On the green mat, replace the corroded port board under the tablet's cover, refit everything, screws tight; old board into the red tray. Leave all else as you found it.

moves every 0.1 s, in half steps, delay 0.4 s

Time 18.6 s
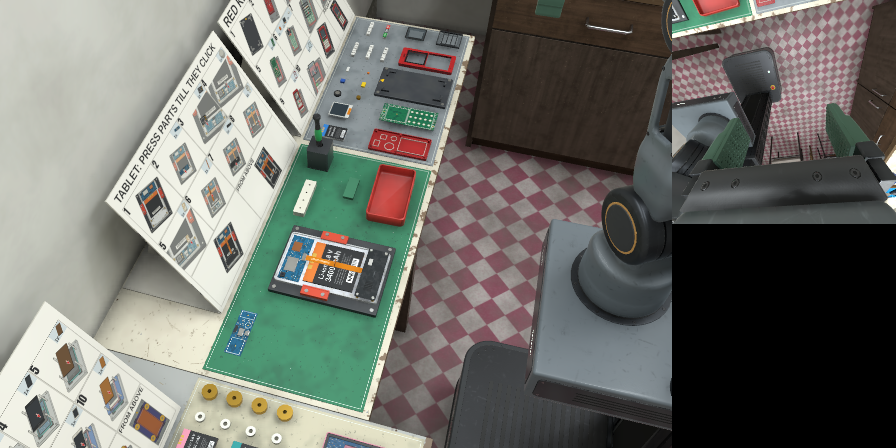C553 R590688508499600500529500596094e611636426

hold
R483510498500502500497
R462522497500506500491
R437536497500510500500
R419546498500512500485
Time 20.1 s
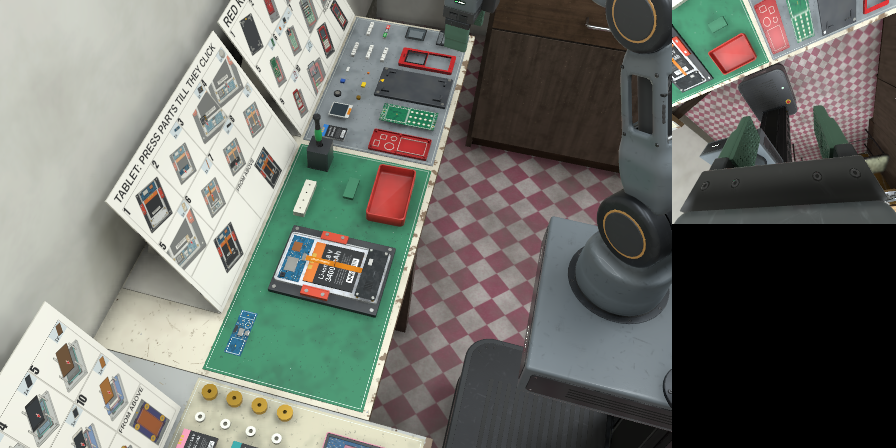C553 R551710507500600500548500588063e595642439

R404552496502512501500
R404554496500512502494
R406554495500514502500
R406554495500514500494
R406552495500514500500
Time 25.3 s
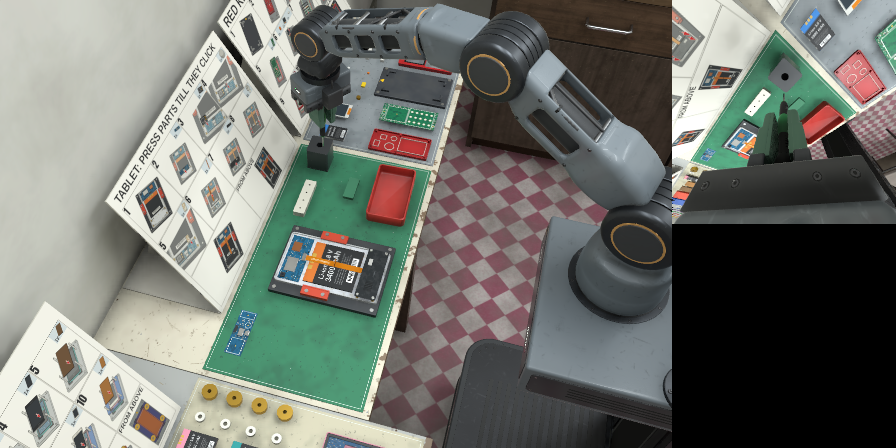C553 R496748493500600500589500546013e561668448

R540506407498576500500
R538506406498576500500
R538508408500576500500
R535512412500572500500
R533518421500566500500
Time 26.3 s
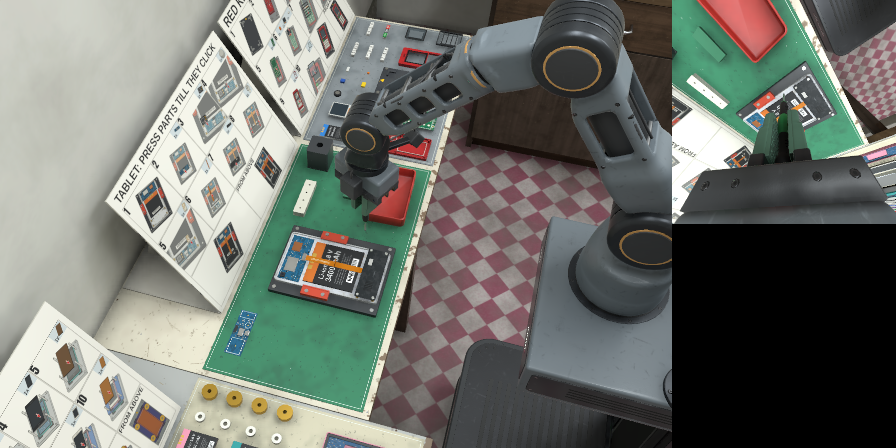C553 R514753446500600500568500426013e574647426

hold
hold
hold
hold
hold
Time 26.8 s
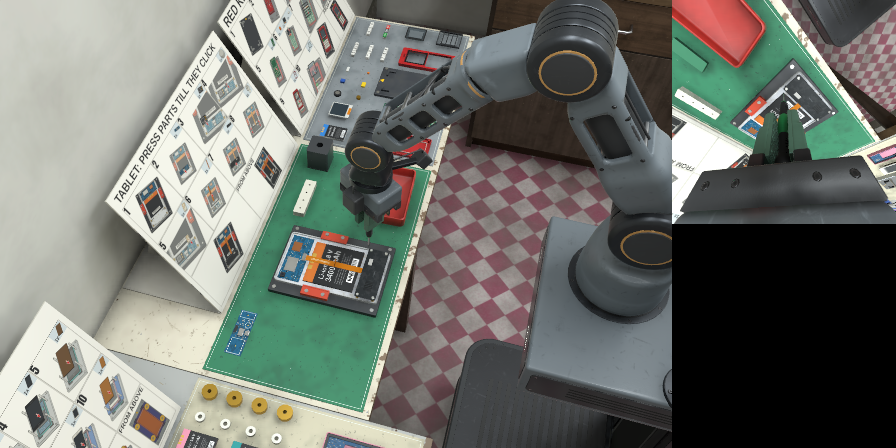C553 R515757445500600500564500423013e573648426

hold
R506508499
R512514497499500502500
R510514498
R504508499
R500508500
R500510500500492500500
R500506500500458500500
R500506500500426500500
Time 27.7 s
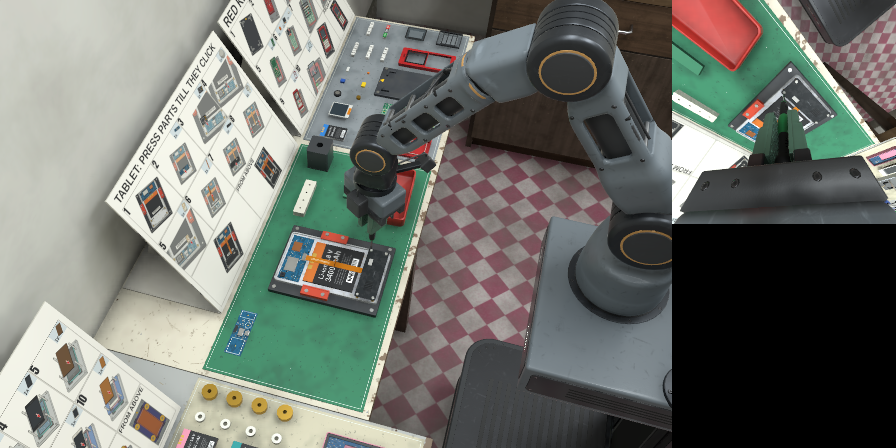C553 R517759444499600499564500423013e572648426

R500506500500442500500
R500506500500476500500
hold
hold
R500506500502450500500
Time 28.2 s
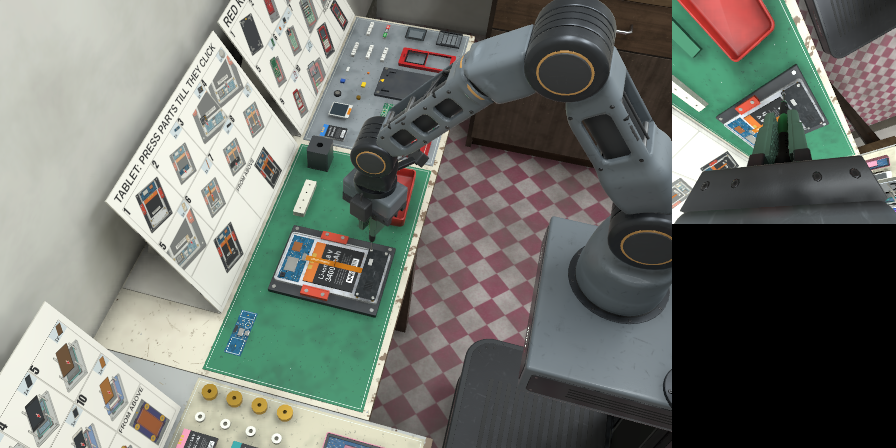C553 R517760444499600499586501448013e572648426

R502506500502402500500
R502506500502382500500
R500506500500380500500
R500506500500378500500
R500506500500378500500
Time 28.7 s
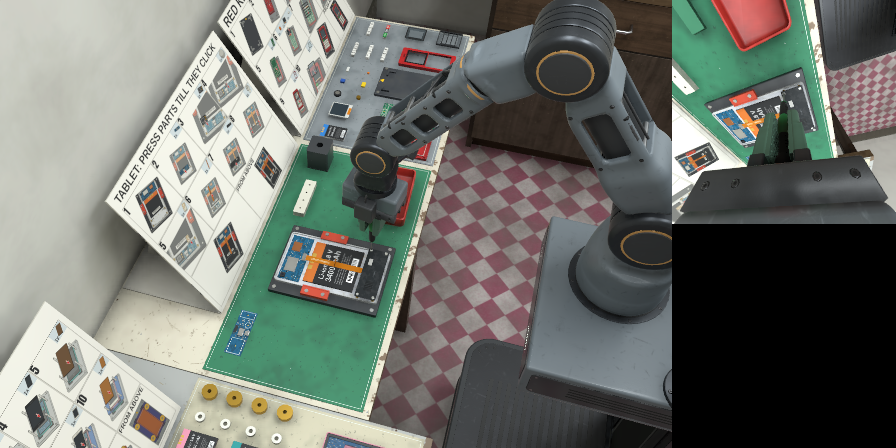C553 R517760444499600500597501474013e572648426

R500506500502378500500
R500506500502378500500
R500506500500380500500
R500506500500380500500
R500506500500380500500
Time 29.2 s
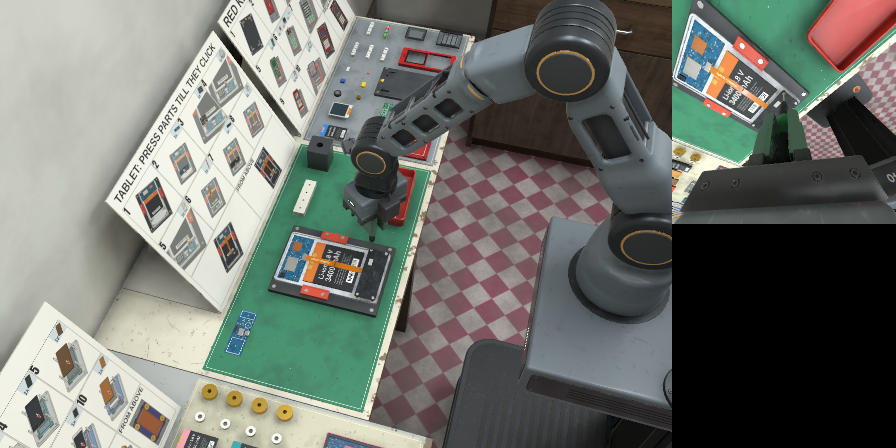C553 R517760444499600499567501574013e572648426

R500506500500378500500
R500506500500378500500
R500506500500378500500
R500506500500378500500
R500506500500378500500
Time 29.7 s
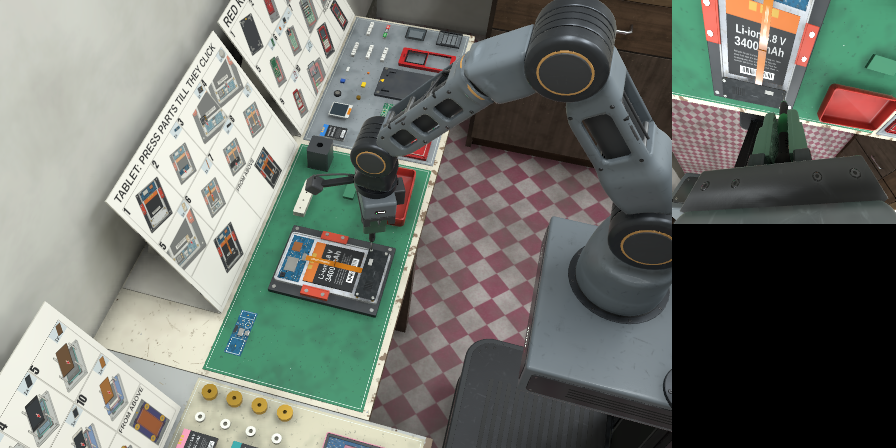C553 R517760444499600500465500594013e572648426

R500506500500380502500
R500506498500380502500
R500506498502378500500
R500504498502386500500
R500498500500428500500
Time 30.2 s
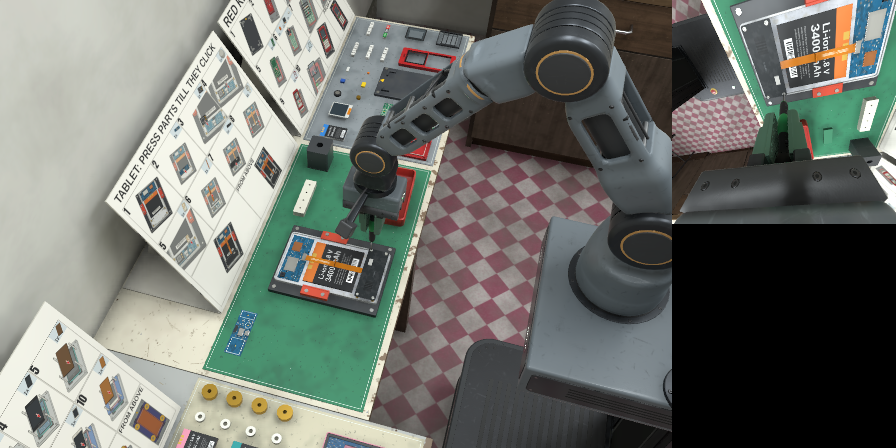C553 R517760445499600499401499511013e572648426

R502492500498480500500
R502492500498542500500
R500494500500590500500
R500498500500614498500
R500500500500618498500
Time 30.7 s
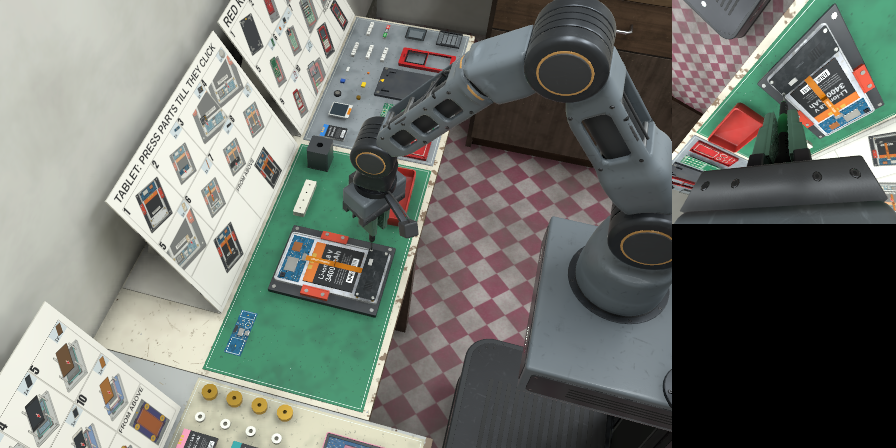C553 R516760444499600500427499432013e573648426

R500500500500618500500
R500500500500618500500
R502500500498618500500
R502502500498618500500
R500500500500618500500
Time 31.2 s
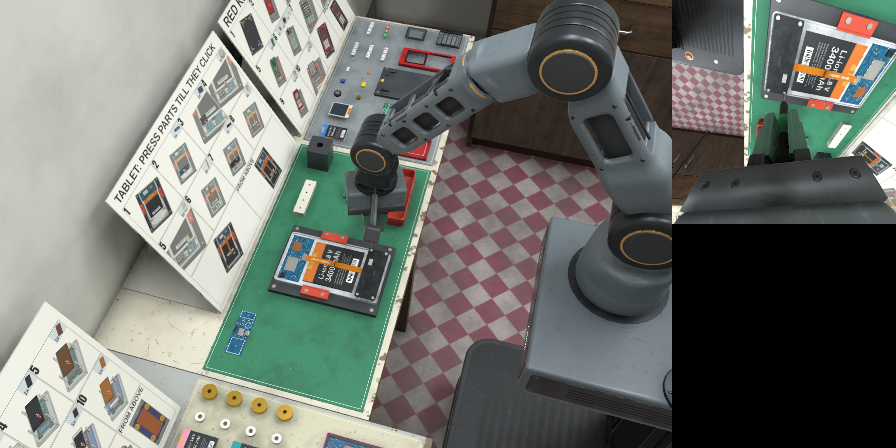C553 R517759444499600499401499512013e573648426

R500500500500618498500
R500500500498618499500
R500502500498620500500
R500500498500620500500
R500500498500618500500
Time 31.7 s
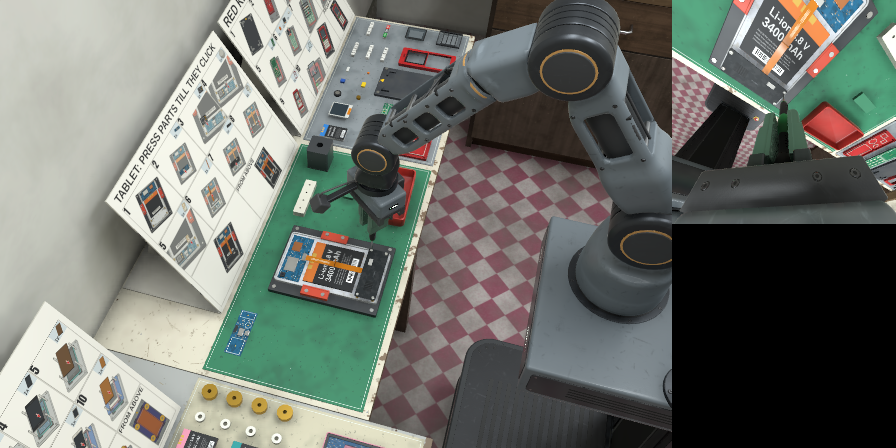C553 R517759444499600500464500593013e573648426

R500500500500618500500
R500502500498620500500
R500502500498618500500
R498500500498618500500
R498500500500618498500
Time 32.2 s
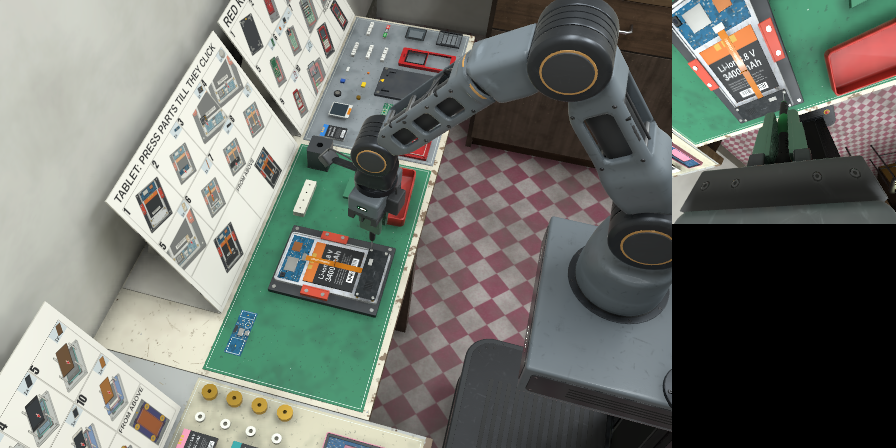C553 R517759444499600500566501575013e573648426

R500500500500620498500
R500500500500620500500
R500500500500610500500
R500500500500570500500
R500500500500526500500
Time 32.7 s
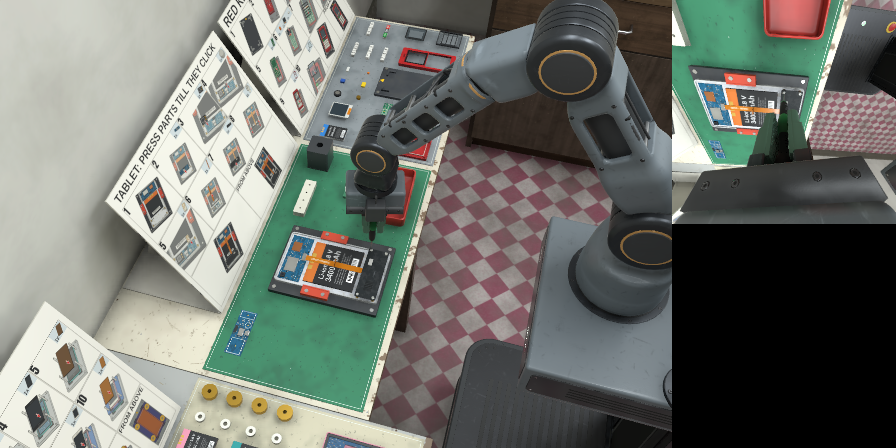C553 R517759444500600499597500477013e572648426

hold
R500500500500500500500
hold
hold
hold
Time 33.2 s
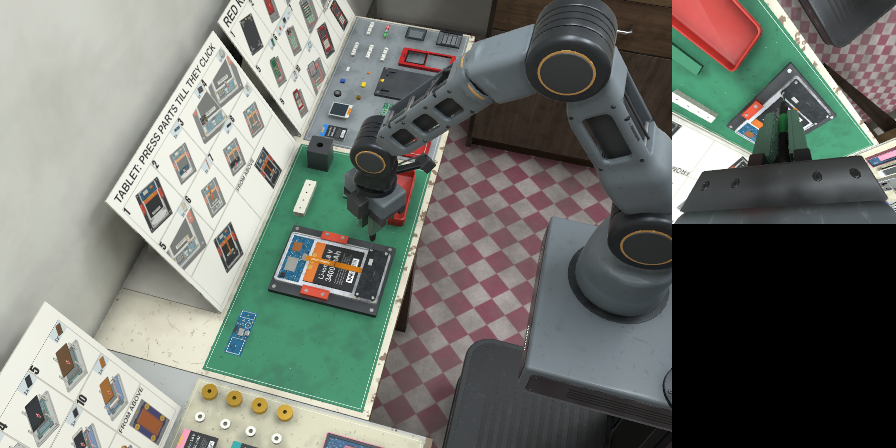C553 R517759444499600500564500423013e572648426

R499502502
R499506502
R500508500500494500500
R500506500500452500500
R500506500500408500500
R500506500500386500500
R500506500500380502500
R500506500500380502500
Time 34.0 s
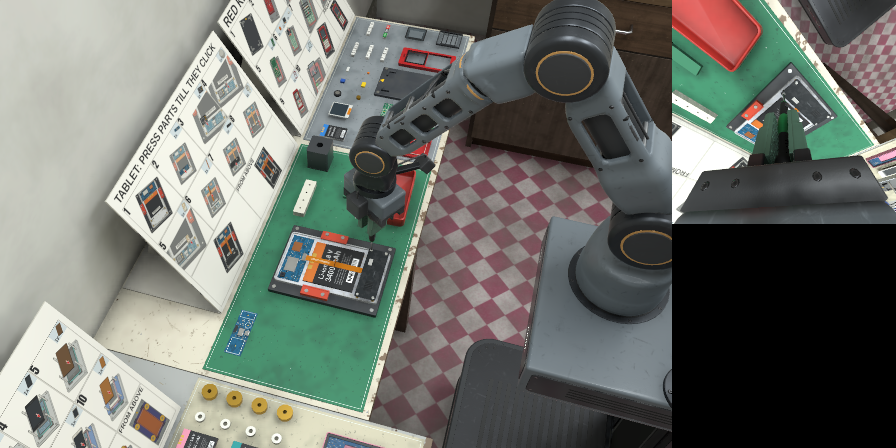C553 R516760444499600499568500427013e572648426

R500506500502380501500
R500506500502380500500
R500506500502380500500
R500506500500380500500
R500506500500380502500
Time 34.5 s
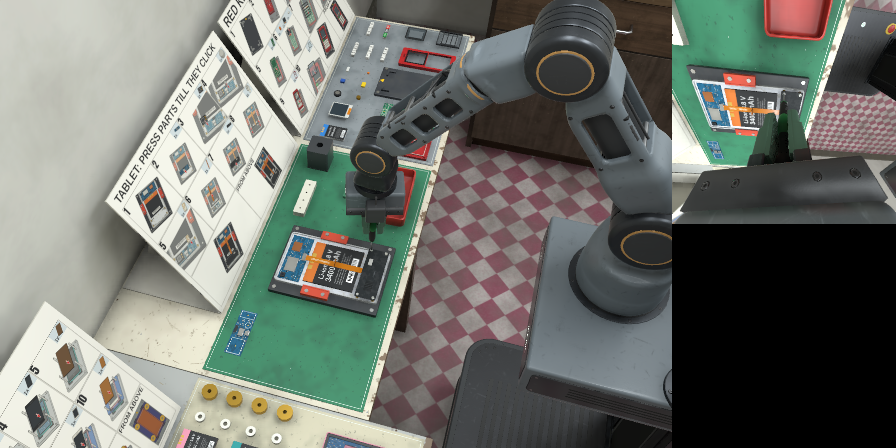C553 R517760444499600499598501521013e572648426

R500506500500380500500
R500506500500380500500
R500506500500380500500
R500506500500380502500
R500506500500380502500
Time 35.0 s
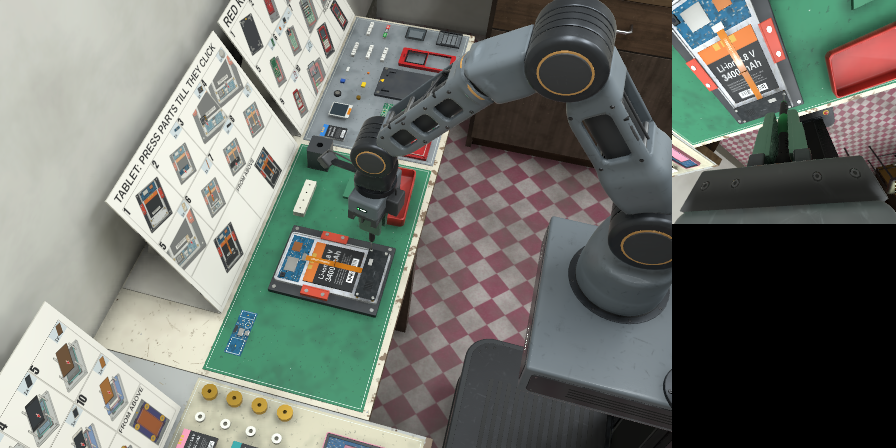C553 R517760444499600499527501596013e572648426

R500506500500380500500
R498506500502380500500
R500506500502380500500
R500506500500380500500
R500506500500380500500
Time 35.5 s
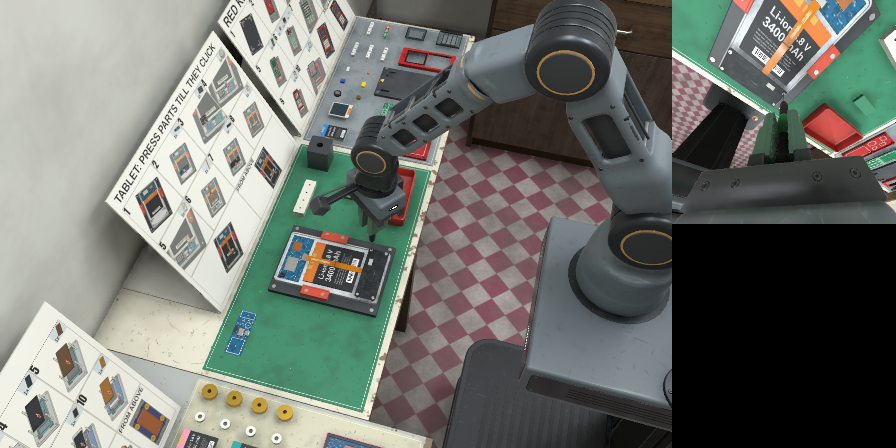C553 R517760445499600499427500568013e572648426

R500506500500380500500
R500504500500388502500
R500498500500430500500
R500492500500480500500
R500492500500542500500
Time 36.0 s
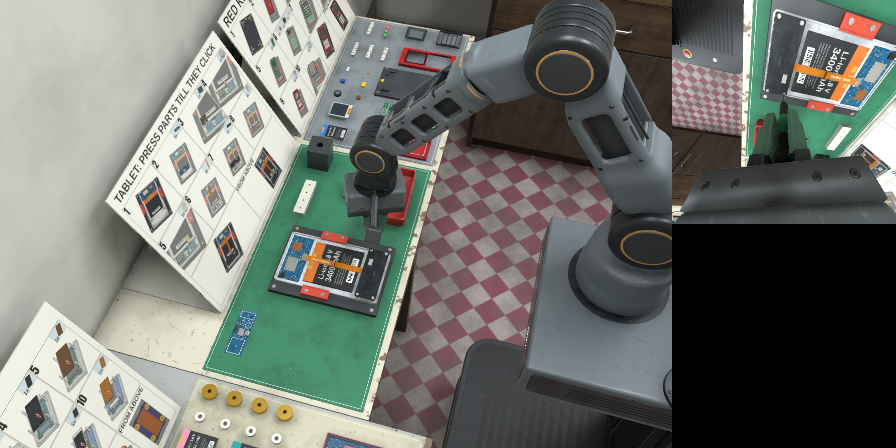C553 R516760445499600499406499467013e572648426

R502494500500592500500
R500498500500614500500
R500500500500618500500
R500500500500618498500
R500500500498618499500
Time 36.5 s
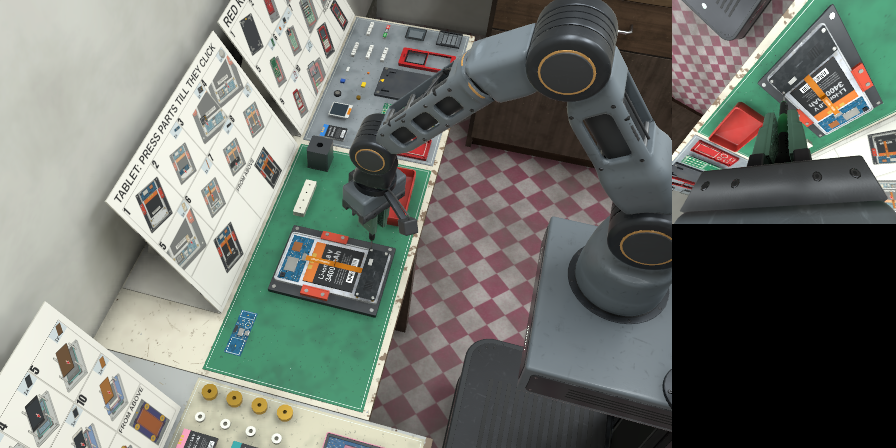C553 R517759445499600499414499450013e573648426

R500500498498618500500
R502502500500618500500
R500500500500618500500
R500500500500618500500
R500500500500618500500
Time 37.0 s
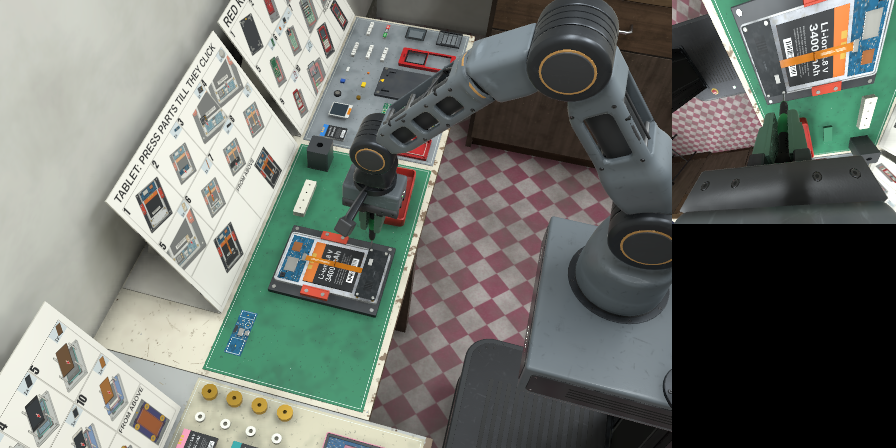C553 R517759445499600499415500553013e573648426

R500500498498618499500
R500500498498618500500
R500502500500620500500
R500502500500618500500
R500500500498618500500
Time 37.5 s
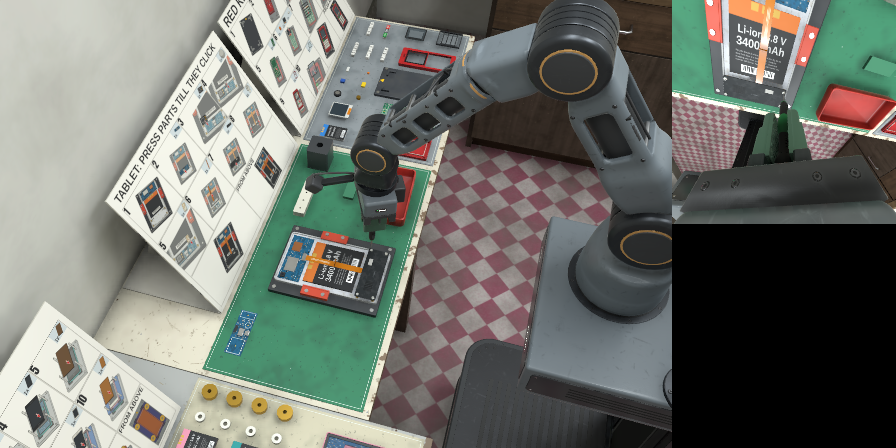C553 R517759444499600500506500600013e573648426

R500500500498618500500
R500500500498620500500
R498500500500620498500
R500500500500618498500
R500500500500618500500
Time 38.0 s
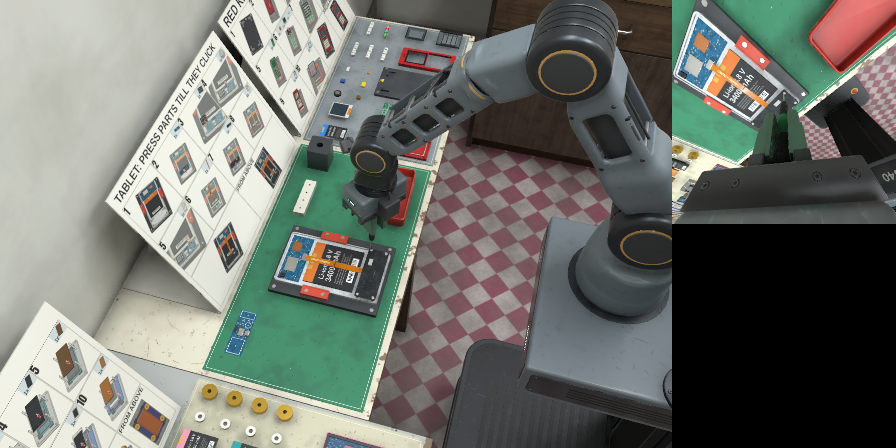C553 R517759444499600499591501541013e573648426

R500500500500610500500
R500500500500570500500
R500502500500528500500
hold
hold
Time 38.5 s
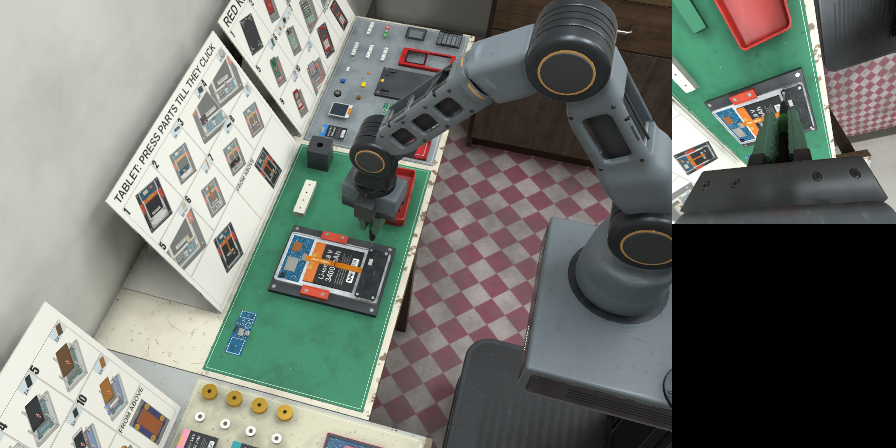C553 R516759444499600499579500438013e572648426

R500504500
R500508502500492500500
R500508500500452500500
R500504500500408500500
R500504500500386500500
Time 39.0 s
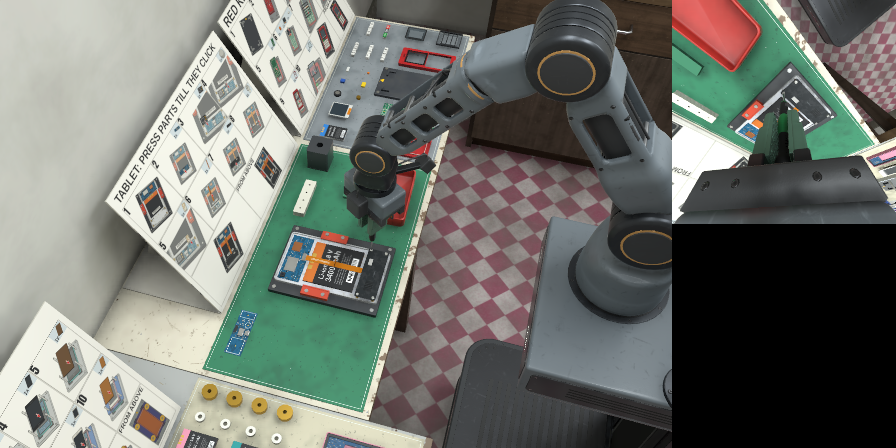C553 R516760444499600500564500423013e572648426

R500504500500380500500
R500504500500380502500
R500504500500380502500
R500504500502380500500
R500504500502380500500
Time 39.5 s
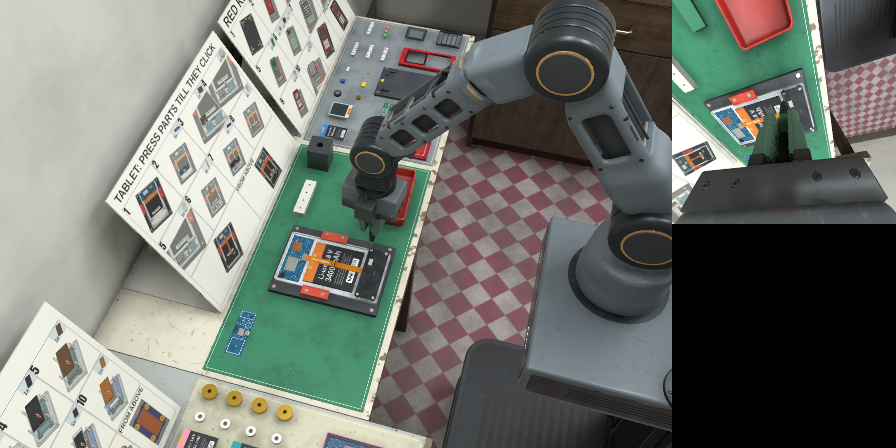C553 R516760444499600499598500478013e572648426

R500504500500380500500
R500504502500378500500
R500504500500380502500
R500504500500380502500
R498504500500380500500
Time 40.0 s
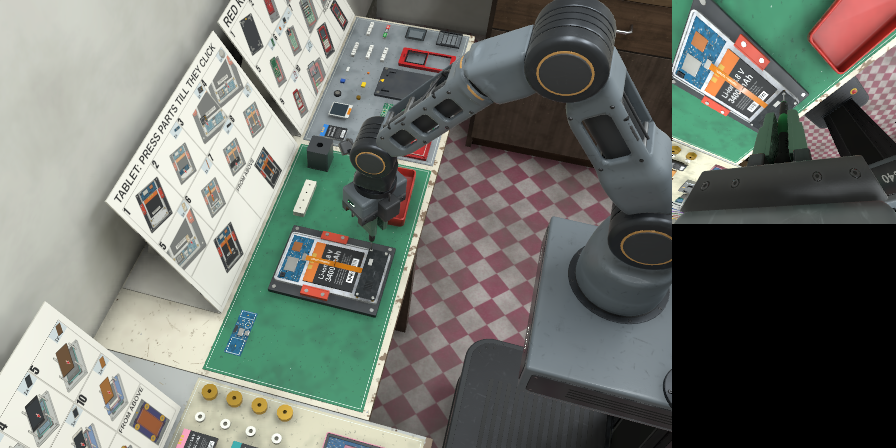C553 R517760444499600500565501576013e572648426

R498504500502380500500
R500504500500380502500
R500504500500380502500
R498504500500380500500
R498504500502380500500
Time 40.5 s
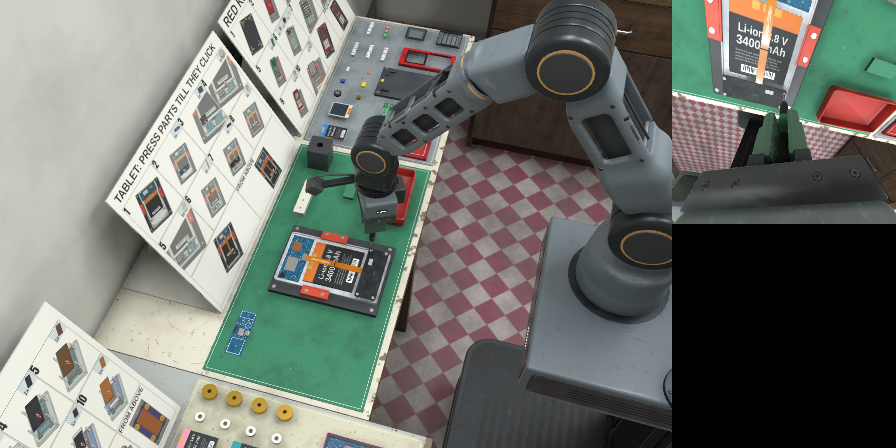C553 R517760444500600499463501593013e572648426

R500504500500380502500
R500504500500380502500
R500504500500380500500
R500504500502388500500
R500498500500428500500
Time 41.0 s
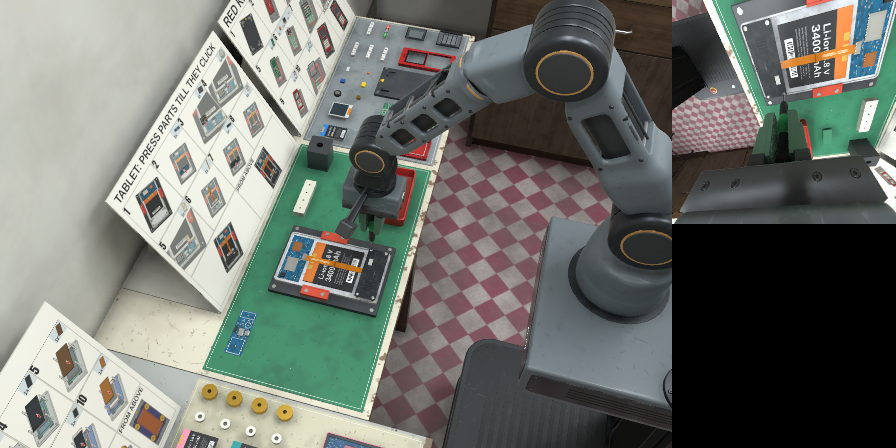C553 R517760445500600499401500510013e572648426

R500492500500480500500
R500490500500542500500
R500494500500592500500
R500498500500614500500
R500500500500618500500
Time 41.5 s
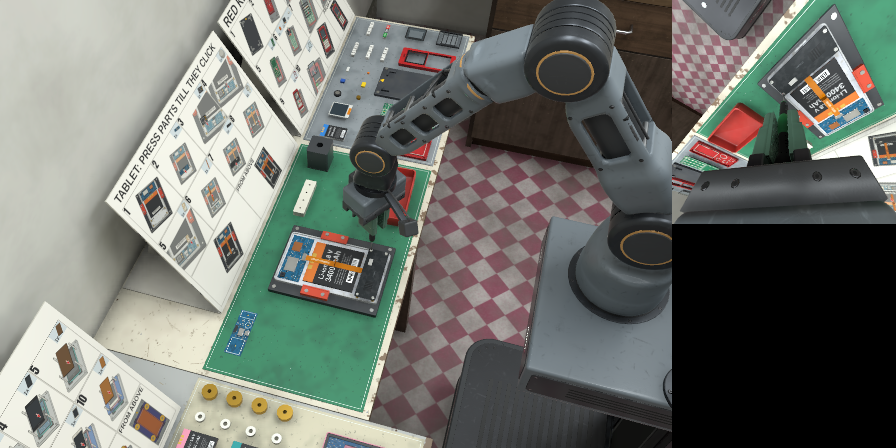C553 R516760445499600499427499432013e572648426

R502500500500618500500
R500500500498618500500
R500500500498618500500
R500502500500618498500
R500502500500618498500
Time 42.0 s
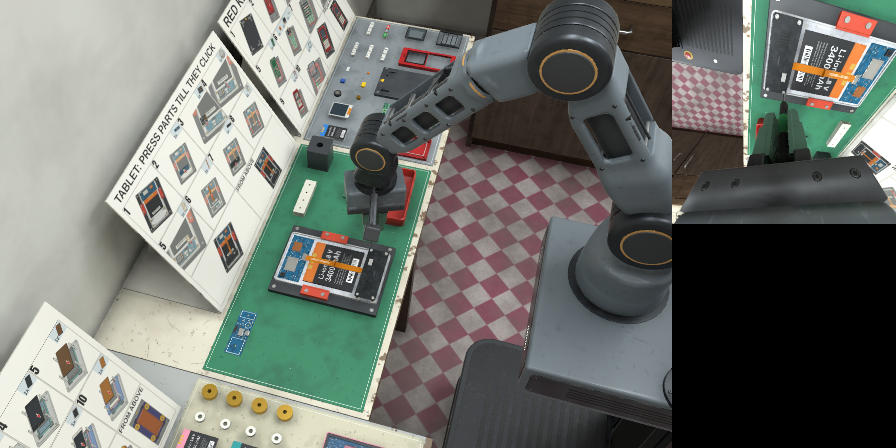C553 R517759445499600500401499512013e573648426

R500500498498620500500
R500500500498618500500
R500500500500618500500
R500500500500620498500
R500500498500620500500
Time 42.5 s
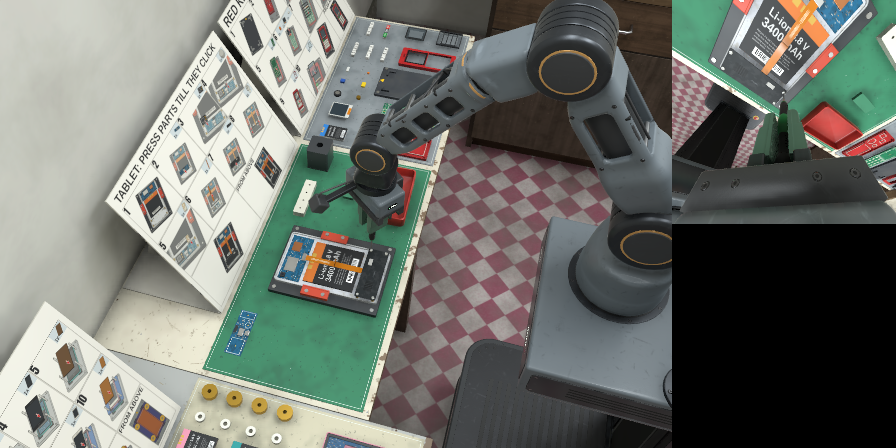C553 R517759444499600500464500593013e573648426

R500500500498618500500
R500500500498618500500
R500500500500618500500
R500500500500618500500
R500502500498618500500
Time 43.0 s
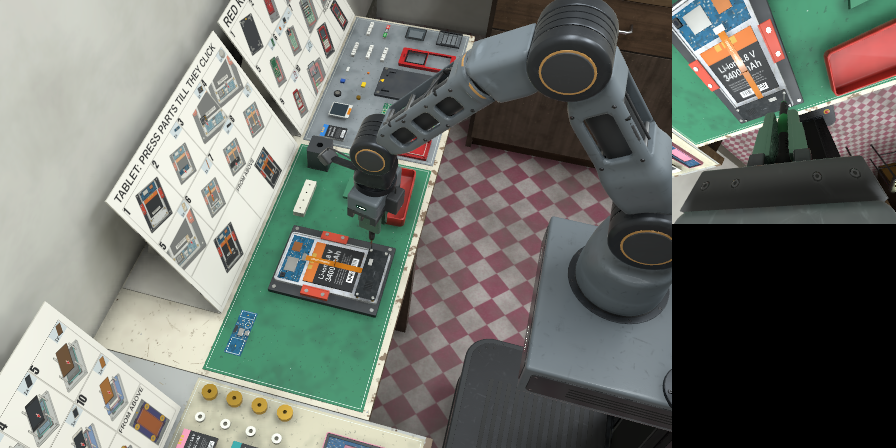C553 R516759444499600500566501575013e573648426

R500502500498618500500
R500500500500618498500
R500500500500612498500
R498500500500572500500
hold
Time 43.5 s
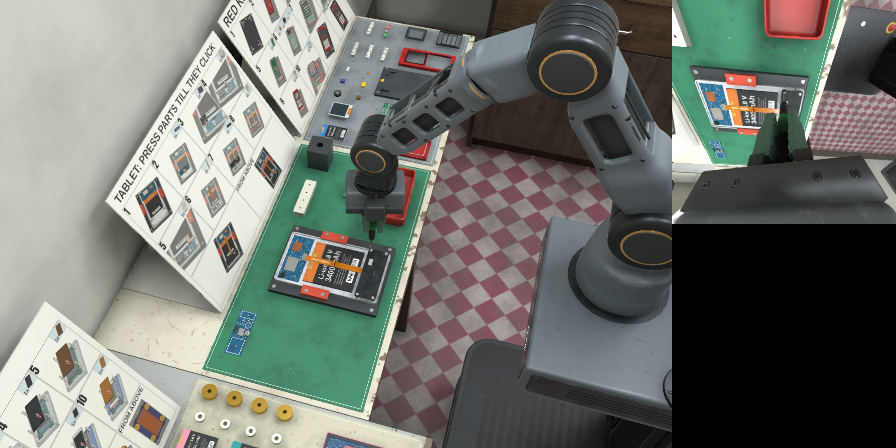C553 R517759444499600499597501477013e573648426

R500500500
R500500500500500500500
hold
R500500500
R502504500
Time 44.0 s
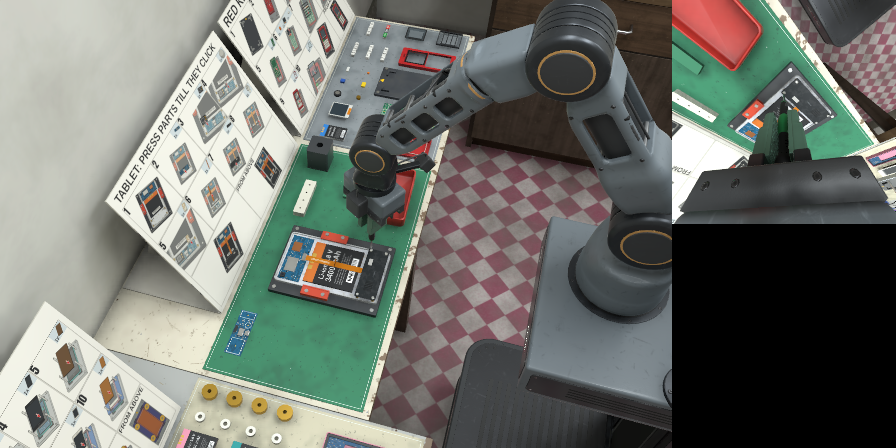C553 R516759444499600500564500423013e572648426

R502510500500492500500
R500508500500452500500
R500504500500408500500
R500504500500386500500
R500504500500382500500
R500504500500382502500
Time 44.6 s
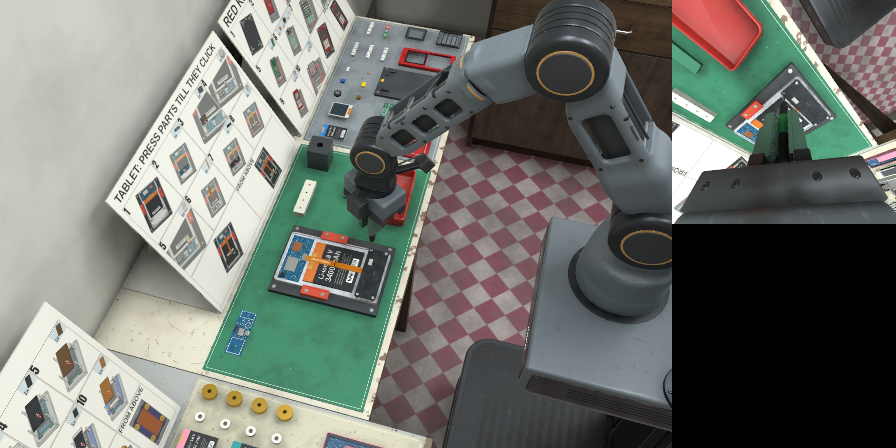C553 R516760444499600499574500433013e572648426

R500504500500380502500
R500504500502380500500
R500504500502380500500
R500504500500380500500
R500504502500380500500
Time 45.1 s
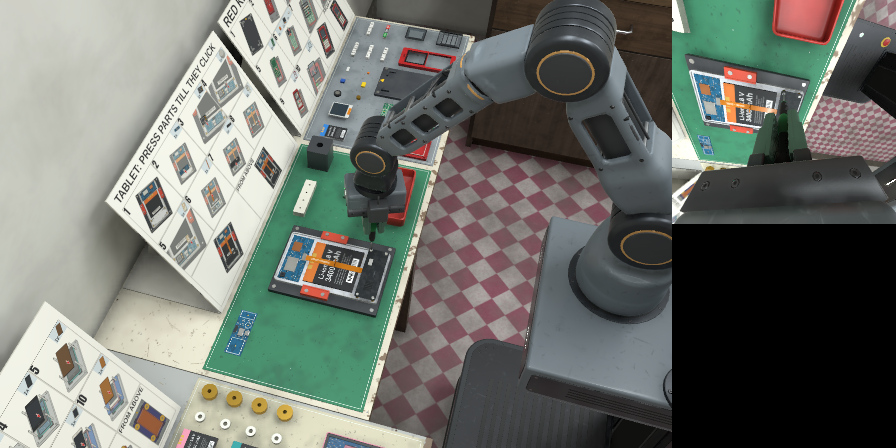C553 R517760444499600499595501531013e572648426

R500504500500380500500
R500504500500380502500
R500504500500380502500
R500504500500380500500
R498504500502380500500
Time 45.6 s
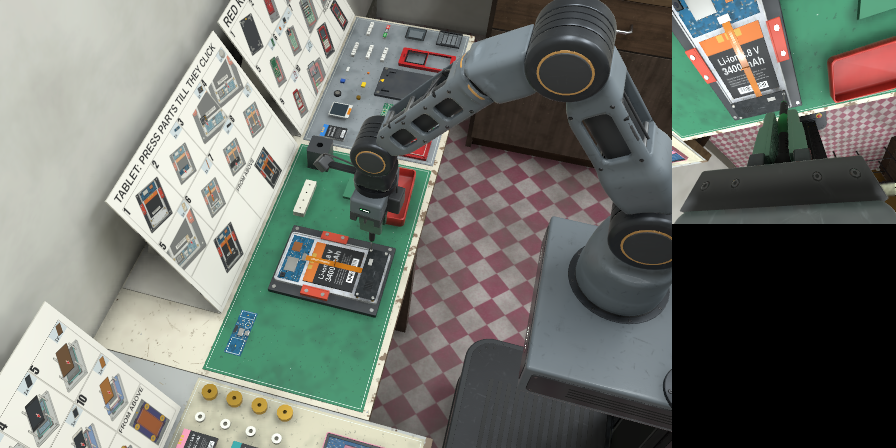C553 R517760444499600499516501599013e572648426

R500504500500380500500
R500504500500380502500
R500504500500380502500
R500504500502380500500
R498504500502380500500
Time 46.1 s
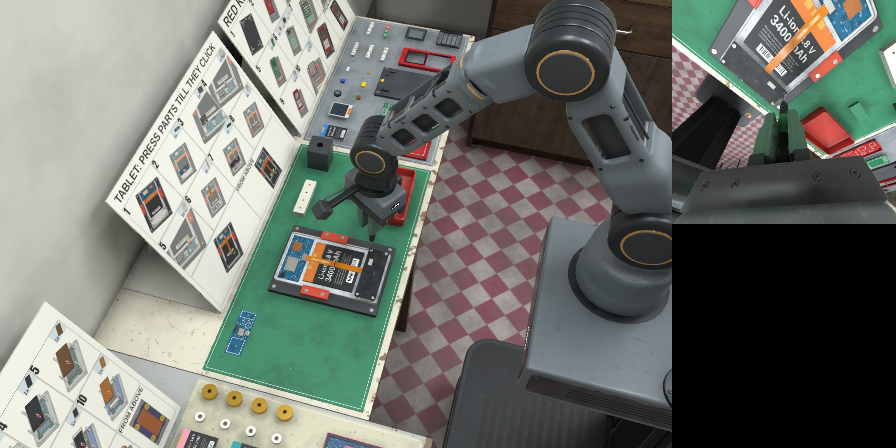C553 R517760445499600499420500560013e572648426

R500504500500380500500
R500504500500388500500
R500498500500428500500
R500492500500480500500
R500490500500542500500
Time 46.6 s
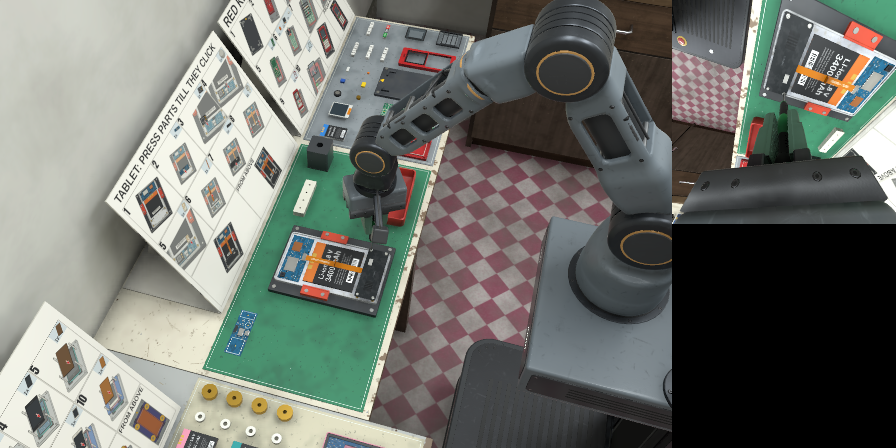C553 R516760445499600499410499457013e572648426

R500494500500590500500
R500498500500614500500
R500500500500618500500
R502500500500618500500
R502502500500618500500
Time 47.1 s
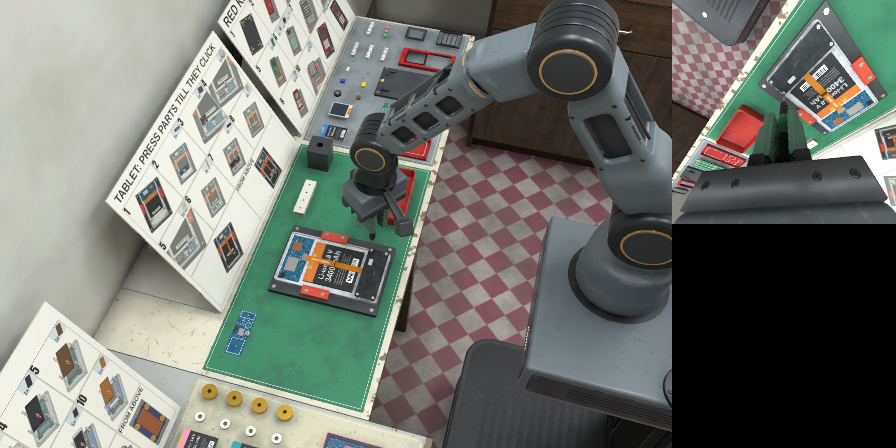C553 R516759445499600499409499459013e573648426

R500500500498618500500
R500500500498620500500
R500500500498618499500
R500500498500618498500
R500500500500618500500
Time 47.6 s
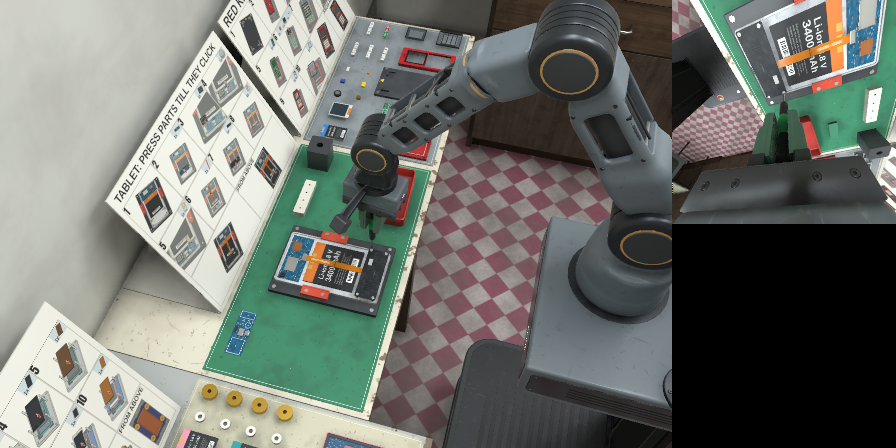C553 R517759444499600500421499561013e573648426

R500500500500618500500
R500500500498620500500
R500502498498620500500
R500502500500618500500
R500500500500618498500
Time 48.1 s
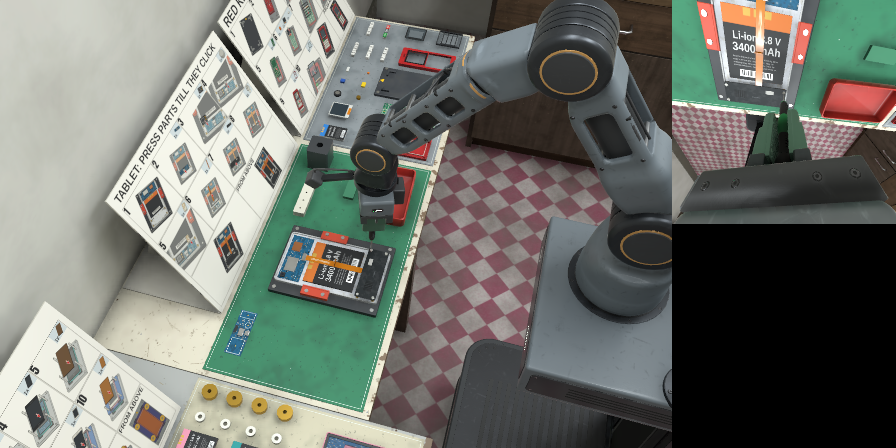C553 R517759444499600500517500599013e573648426

R500500500498618500500
R500500500498620500500
R500500500500618500500
R498500500500618500500
R498500500500618500500
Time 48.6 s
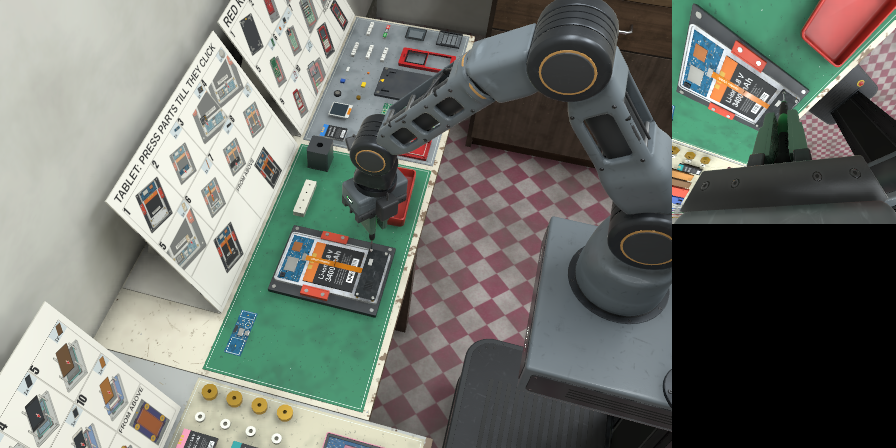C553 R517759444499600499595501530013e573648426

R500500500498610500500
R500500500500572500500
R500500500500528500500
R500500500
hold
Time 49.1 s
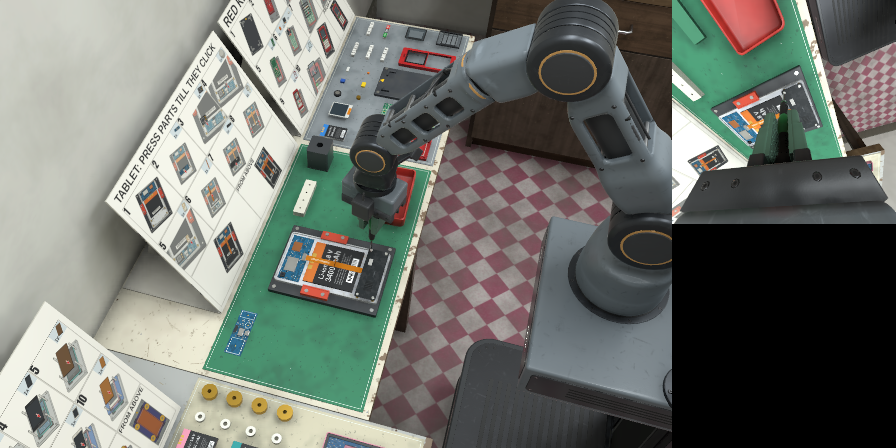C553 R516759444499600499573500432013e573648426

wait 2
R500506500
R500510500500492500500
R500508500500452500500
R500504500500408500500
R500504500500386500500
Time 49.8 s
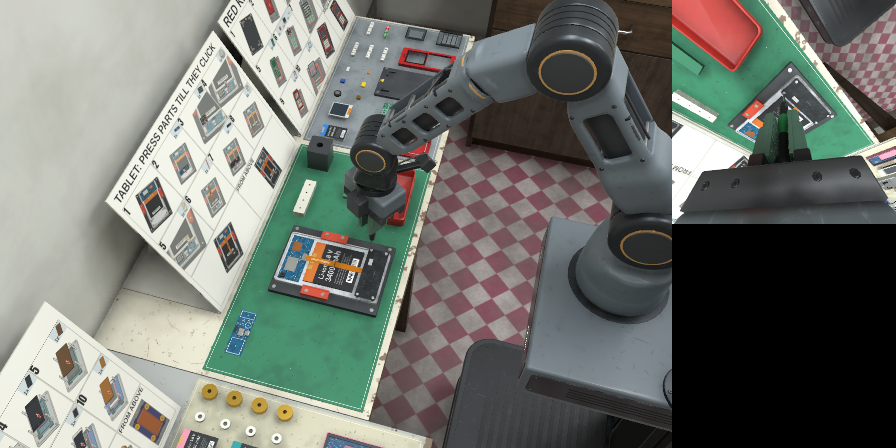C553 R516759444499600499564500423013e572648426

R500504500502380500500
R500504500502380500500
R500504500500380500500
R500504500500380500500
R500504500500380502500
